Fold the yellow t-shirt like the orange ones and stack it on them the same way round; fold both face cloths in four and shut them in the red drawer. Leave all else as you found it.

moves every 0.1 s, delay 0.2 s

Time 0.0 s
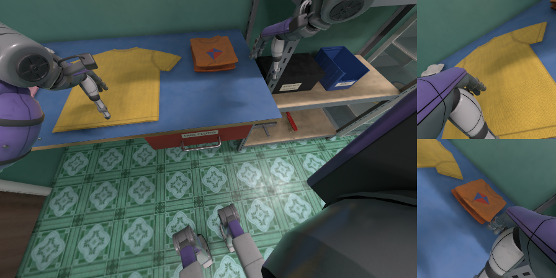C562 R545571351500600500459500591096t515488623i521606624m504606625r487607622e595477285 L426577321500600500541500409096t515512623i521394624m504394625r487393622e401562241 E475562

hold
E509498
E533492
E566485
E600477
E626471
E639467
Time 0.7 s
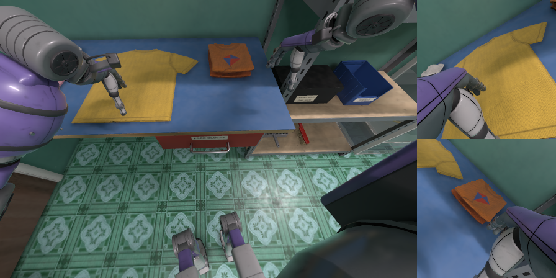C559 R576572333500600500486500599096t515488623i521606624m504606625r487607622e606478256 L454579338500600500514500401096t515512623i521394624m504394625r487393622e407563267 E491558

E637467
E620471
E591479
E555487
hold
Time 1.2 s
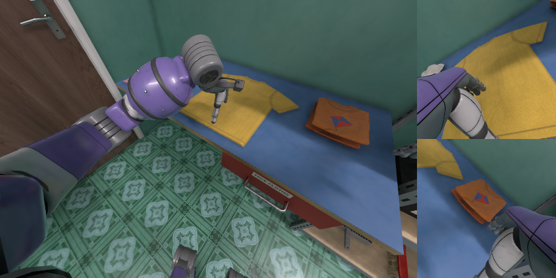C550 R622575266500600500548500588096t515488623i521606624m504606625r487607622e599481186 L527582343500600500452500412096t515512623i521394624m504394625r487393622e447566314 E528549

hold
hold
hold
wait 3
B502502499
B505506496
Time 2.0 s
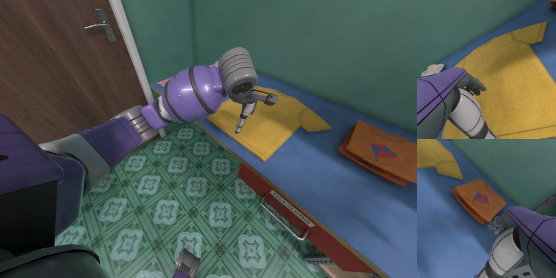C549 R624575259500600500553500585096t515488623i521606624m504606625r487607622e597481181 L533582341500600500447500415096t515512623i521394624m504394625r487393622e452567317 E532549

B509511493
B512516491
B515520489
B518523486
B521526484
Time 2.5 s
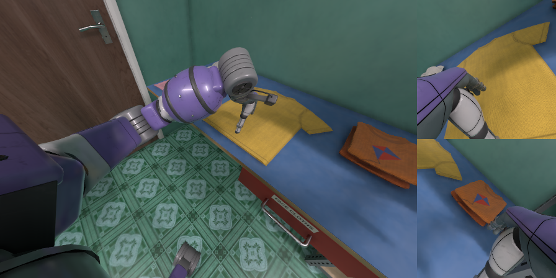C549 R624575259500600500553500585096t515488623i521606624m504606625r487607622e597481181 L533582341500600500447500415096t515512623i521394624m504394625r487393622e452567317 E532549

B524529482
B525532481
B528535479
B529536478
B530537477
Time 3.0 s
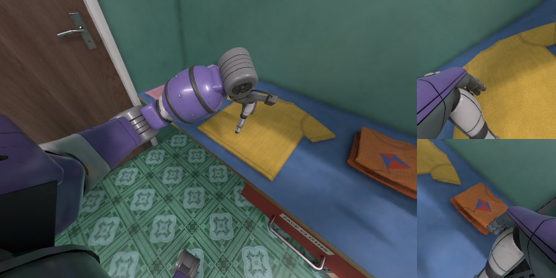C549 R624575259500600500553500585096t515488623i521606624m504606625r487607622e597481181 L533582341500600500447500415096t515512623i521394624m504394625r487393622e452567317 E532549

B531538477
B531539477
B531539477
B530537477
B529535478
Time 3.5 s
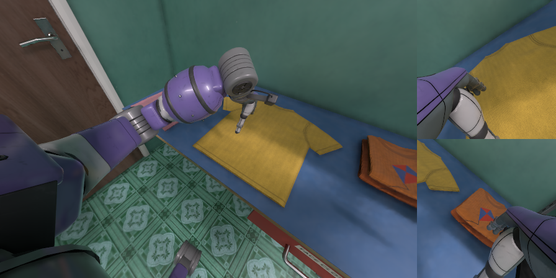C549 R624575259500600500553500585096t515488623i521606624m504606625r487607622e598481179 L533582341500600500447500415096t515512623i521394624m504394625r487393622e452567314 E532549

B528535479
B526533481
B524530482
B522527483
B518523486
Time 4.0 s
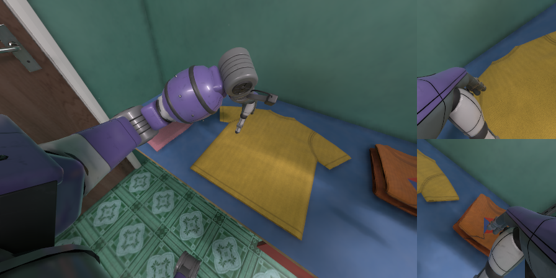C549 R624575259500600500553500585096t515488623i521606624m504606625r487607622e598481179 L533582341500600500447500415096t515512623i521394624m504394625r487393622e452567315 E532549

B516520488
B513516490
B510512492
B506507496
B502503498
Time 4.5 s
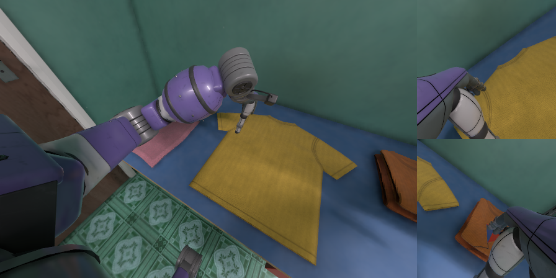C549 R624575259500600500553500585096t515488623i521606624m504606625r487607622e597481180 L533582341500600500447500415096t515512623i521394624m504394625r487393622e452567317 E532549

hold
hold
hold
hold
E493500
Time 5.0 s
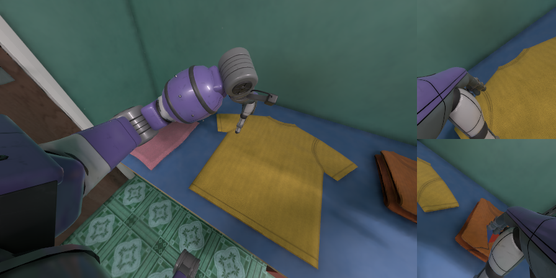C549 R624575259500600500553500585096t515488623i521606624m504606625r487607622e597481181 L533582341500600500447500415096t515512623i521394624m504394625r487393622e452567317 E532549

E471500
E439500
E410500
E396500
E404500
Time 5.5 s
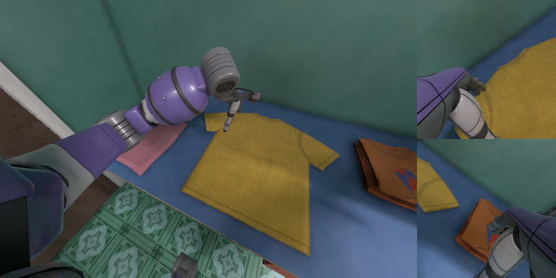C549 R616575282500600500535500594096t515488623i521606624m504606625r487607622e604481200 L511582345500600500465500406096t515512623i521394624m504394625r487393622e436567306 E520549

E431500
hold
hold
hold
hold
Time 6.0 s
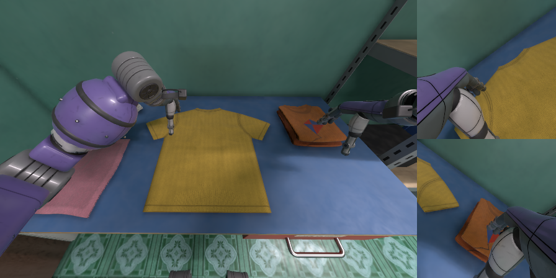C549 R591575318500600500501500600096t515488623i521606624m504606625r487607622e608481238 L470582342500600500499500400096t515512623i521394624m504394625r487393622e414567279 E500549

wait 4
R502500498
R505501496500501500500e509508491
R507502494500502501500e516516485
R508503492500503501500e520522481
R507505490500502501500e521526479
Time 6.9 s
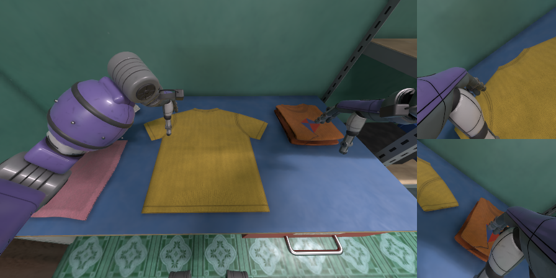C549 R591576318500600500501500600096t515488623i521606624m504606625r487607622e612485235 L470582342500600500500500400096t515512623i521394624m504394625r487393622e413567278 E500549

R502508490500500502500e522533480
R496511490499499503500e522541482
R489512491498497504500e521548485
R480512493498494504500e519554490
R471512495498490504500e514557500
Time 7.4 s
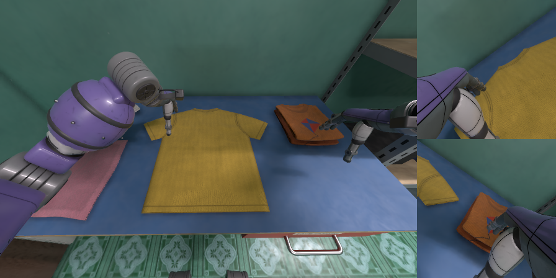C549 R592579313496600499502501600096t515488623i521606624m504606625r487607622e623504225 L470582342500600500500500400096t515512623i521394624m504394625r487393622e413567279 E500549

R463510498498487504500e509559509
R456506500499485503500e504556515
R450501501500482502500e499555523
R449497501501480500500e494549529
R450492501502479499500e489540534
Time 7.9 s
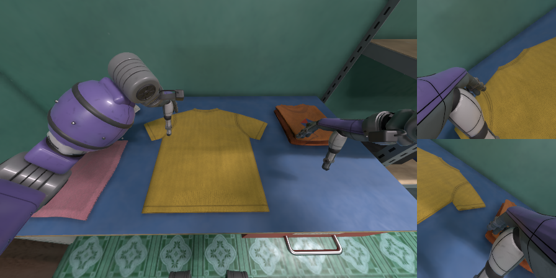C549 R570584311490599494477503597096t515488623i521606624m504606625r487607622e627534230 L470582342500600500500500400096t515512623i521394624m504394625r487393622e413567278 E500549

R453490500502479498500e486533536
R456489499503480497500e484527536
R463488498504482496500e485518532
R470488498504485496500
R477490498503488497500
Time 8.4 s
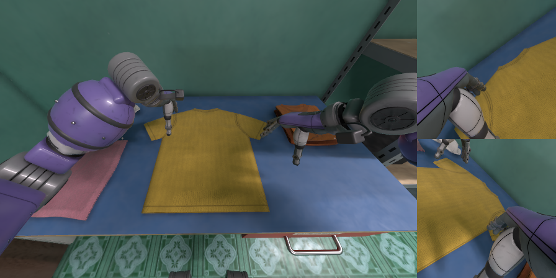C549 R547579311497600497443501582096t515488623i521606624m504606625r487607622e620550248 L470582342500600500500500400096t515512623i521394624m504394625r487393622e413567278 E500549

R485494498502492498500
R493497498
hold
R500500500
hold
